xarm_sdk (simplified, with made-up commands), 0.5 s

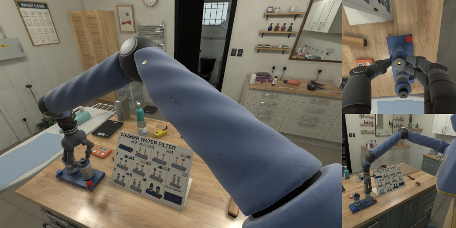R 824 279 159, 0 1 -100, -72 70 0, 37, tips 0 -30 177, 15 29 178, -15 29 178. Base. Camera 146 -23 779, 83 -22 -51, -25 -97 0
arm.set_servo_cartesian([824.0, 279.2, 159.1, 179.9, 0.4, -134.1])
arm.set_gripper_position(204)
arm.move_thumb(0.0, -30.0, 176.8)
arm.move_index(15.2, 29.0, 178.1)
arm.move_middle(-15.2, 29.1, 178.1)
base.move(0.0, 0.0, 0.0)

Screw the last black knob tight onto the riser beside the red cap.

arm.set_servo_cartesian([823.8, 280.6, 160.0, 180.4, 0.1, -82.5])
arm.set_gripper_position(164)
arm.move_thumb(0.0, -25.0, 176.8)
arm.move_index(15.2, 28.5, 177.9)
arm.move_middle(-15.2, 24.1, 178.1)
